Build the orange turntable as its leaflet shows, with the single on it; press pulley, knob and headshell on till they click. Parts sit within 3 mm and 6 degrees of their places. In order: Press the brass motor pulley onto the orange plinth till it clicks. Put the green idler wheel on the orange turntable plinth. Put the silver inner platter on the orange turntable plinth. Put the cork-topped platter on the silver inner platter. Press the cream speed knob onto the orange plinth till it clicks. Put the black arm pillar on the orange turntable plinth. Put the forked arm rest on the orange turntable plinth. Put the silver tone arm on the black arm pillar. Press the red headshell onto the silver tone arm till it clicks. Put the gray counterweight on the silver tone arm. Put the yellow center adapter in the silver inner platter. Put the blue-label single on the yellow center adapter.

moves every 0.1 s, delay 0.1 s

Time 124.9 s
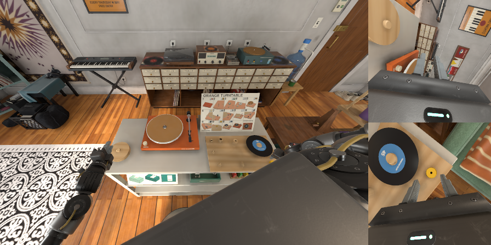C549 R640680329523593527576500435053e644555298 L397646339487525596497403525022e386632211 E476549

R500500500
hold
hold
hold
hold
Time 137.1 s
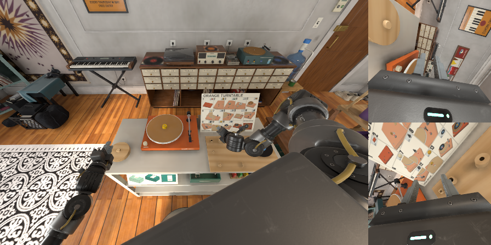C549 R563661373501560580576551460056e609577337 L397647339487525596496403525022e386632211 E476549

R549501485507512507500e527524466
R543502484506511506500e529522460
R536503483505509505500e529521455
R531502482505508504500e528519454
R528502482504507504500e523515457
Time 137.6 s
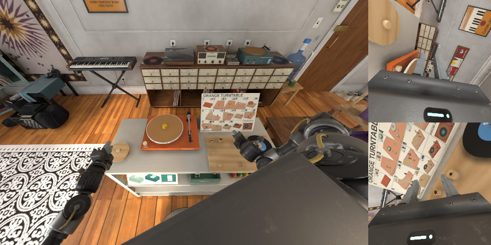C549 R585662365511554584562562452056e623588318 L397646339487525596496403525022e386632211 E476549

R527502482504508504500e520513459
R525503481504508504500e518513458
R524503479504508504500e515513457
R524504478504507504500e513511458
R524505475504508505500e511511456
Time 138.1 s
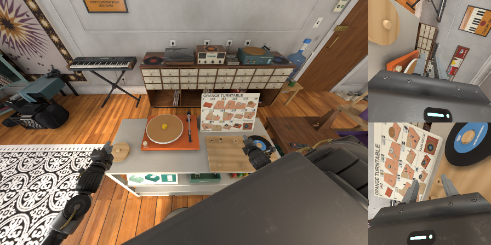C549 R597664355518549585551569449056e633594298 L397646339487525596496403525022e386632211 E476549

R528507469505511506500e509515447
R532508464506514507500e506515442
R541510465507515507500e505510444
R545511472507515507500e504503453
R538512488506511506500e502501469
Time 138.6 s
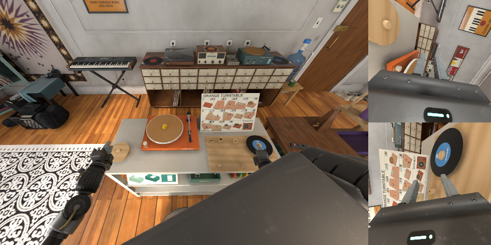C549 R613667340530544584532579447056e637599273 L397646339487525596496403525022e386632211 E476549

R524511502503506503500e500502484
R511507507501502501500e500502494
hold
R500500500
hold
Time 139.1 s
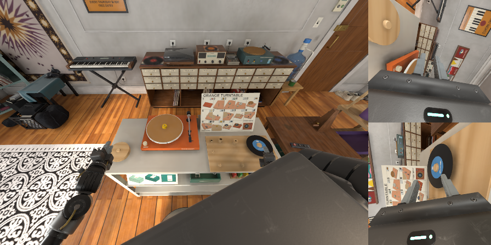C549 R622671340535542584524582449056e638600264 L397646339487525596496403525022e386632211 E476549

hold
R499503501503502503500e496507492
R499507501506503506500e491514482
R499511500510504509500e486521475
R500512499512505510500e482524474
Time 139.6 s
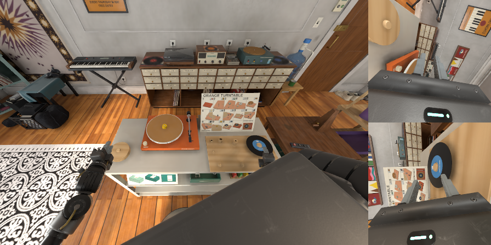C549 R622673340535538585517587454056e635604259 L397646339487525596496403525022e386632211 E476549

R501513500514505511500e480526479
R501513501514505511500
R500514501513505512500
R500515501512505511500
R501516503509504508500
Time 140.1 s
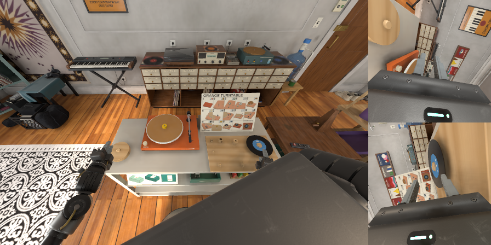C549 R622679340537527589498596472056e627614252 L397646339487525596496403525022e386632211 E476549

R503515506505503504500
R504510509502501502500
R505505512
R506502512
R505500510
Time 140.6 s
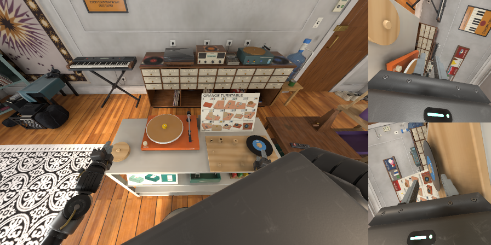C549 R624684344538522590491598480056e621621253 L397646339487525596496403525022e386632211 E476549

R503500506
hold
hold
R500500500500500500460
R500500500500500500460
R500500500500500500460
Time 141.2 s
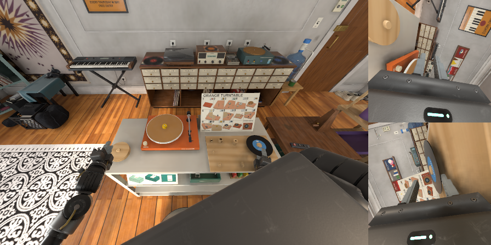C549 R625685347538522590491597479054e621621255 L397646339487525596496403525022e386632211 E476549

R500499500500500500460
R500499500500500500468
hold
hold
hold
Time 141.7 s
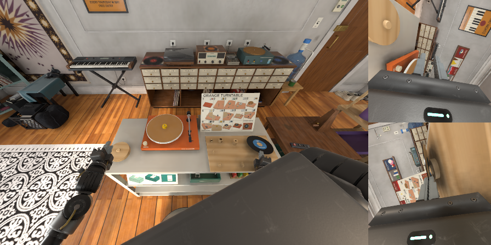C549 R625684347538522590491597479001e621621255 L397646339487525596496403525022e386632211 E476549

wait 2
R498488500
R493476501500499500500
R476470505501497500500
R458475508501494500500
R445479511502492500500
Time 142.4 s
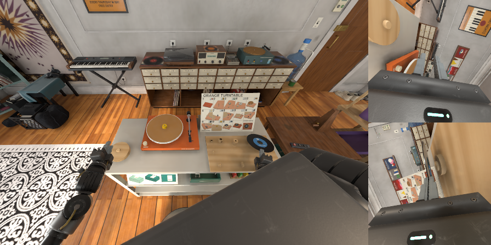C549 R621677347536523590491597479001e624617255 L397646339487525596496403525022e386632211 E476549

R442482511502492500500e485514497
R441484512502492500500e481517497
R440486512502491500500
R439487512502490500500
R440489512502491500500
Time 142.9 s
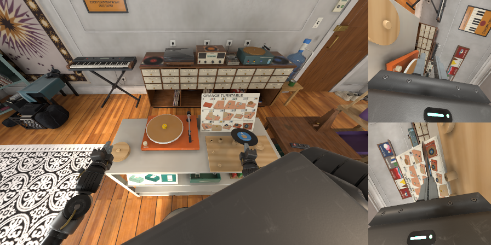C549 R593669353524521595494598480001e618624255 L397646339487525596496403525022e386632211 E476549

R439490512502491500500
R438492511502491500500
R438492511502491500500
R438493511502491500500e472517515
R439493512501491500500
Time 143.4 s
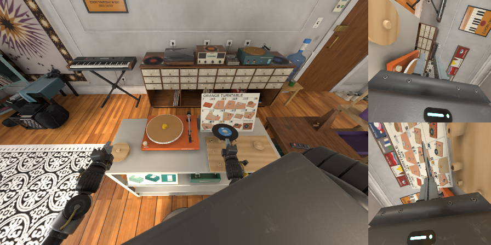C549 R564664358510518598497598482001e605633259 L397646339487525596496403525022e386632211 E476549

R439493512501491500500
R439494511501491500500
R439494510502491500500
R438495511502491500500
R438495511502491500500
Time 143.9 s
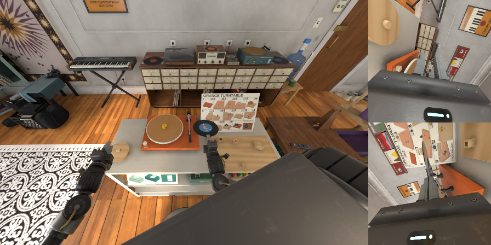C549 R533661364495516599500599484001e589641266 L397646339487525596496403525022e386632211 E476549

R439496511501490500500
R439497511501491500500
R439499511501491500500
R438500510502491500500e464503521
R439502510502491500500
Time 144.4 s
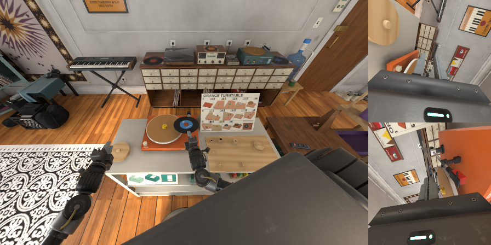C549 R503659370480513597502599487001e571645274 L397646339487525596496403525022e386632211 E476549

R440504510501491500500
R441507510501491500500
R448509509501492500500
R465514505500494500500
R485517502
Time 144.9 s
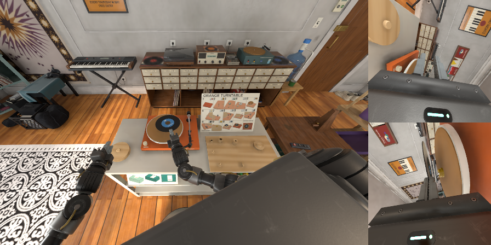C549 R474662375467510594504599490001e552644283 L397646339487525596496403525022e386632211 E476549

R498514500500499500500
R501507500
hold
hold
hold
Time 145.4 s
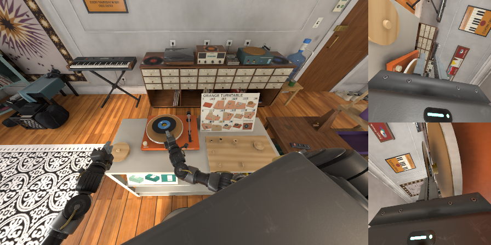C549 R470667375464510593504599490001e548644284 L397646339487525596496403525022e386632211 E476549

R501503499
R501506499
R501508500
R500508501
R500507501
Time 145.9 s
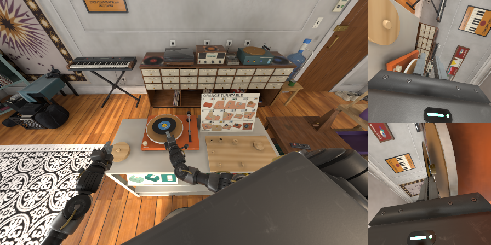C549 R470669375464510593504599490001e547644284 L397646339487525596496403525022e386632211 E476549

R500506500
R500505500
R500505499
hold
R501502499
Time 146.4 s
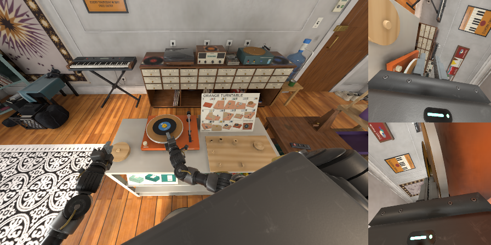C549 R470672375464510593504600491001e546644284 L397646339487525596496403525022e386632211 E476549

hold
R501501499
hold
R501501498
hold
hold
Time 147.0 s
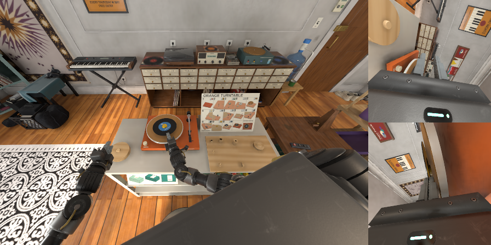C549 R470672375464510593504600491001e547644283 L397646339487525596496403525022e386632211 E476549

R500500499
hold
hold
R500500499499500500510
R500499499499500500507
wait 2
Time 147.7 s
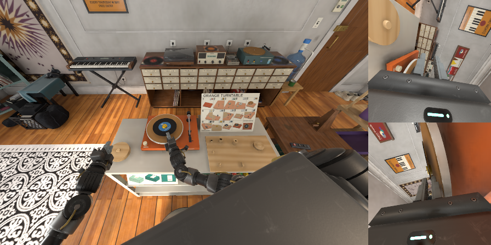C549 R470672375464510593504599490010e547644283 L397646339487525596496403525022e386632211 E476549

R501500497
R503500494
R504500491
R505498489500500500514
R506491485500500498500
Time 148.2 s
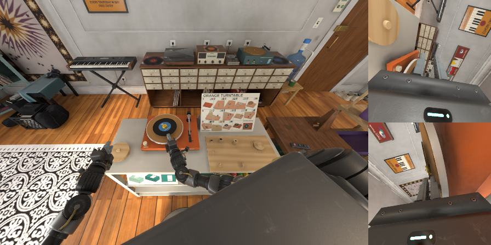C549 R471672372464511593504599490006e548644282 L397646339487525596496403525022e386632211 E476549

R507484481499499495500
R508481480496498490500
R508479480495497486500
R508479480494497484500
R507479480494497483500
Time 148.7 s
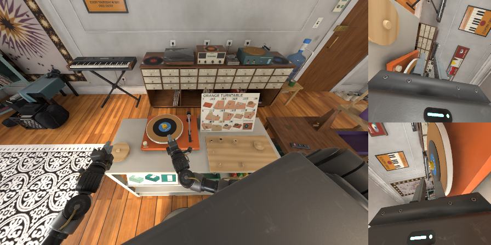C549 R475664363464521591519597485020e557645278 L397646339487525596496403525022e386632211 E476549

R507480481493497483500
R507481482494497485529
R506485485495497488500
R504489489497498491500e494500498
R502494495498499495500
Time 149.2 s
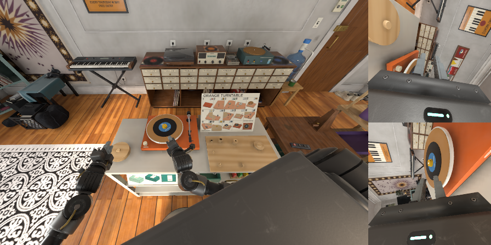C549 R478655354466539586543587477028e559646275 L397646339487525596496403525022e386632211 E476549

hold
R500500500
R500500500
hold
hold
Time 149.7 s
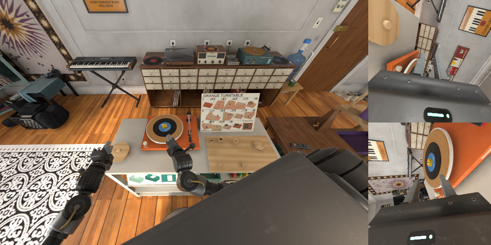C549 R479654353467541585546586477049e558646275 L397647339487525596496403525022e386632211 E476549

hold
hold
hold
hold
hold
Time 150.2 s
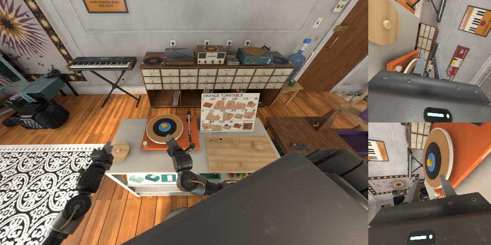C549 R479654353467541585546586477049e558646275 L397647339487525596496403525022e386632211 E476549

done
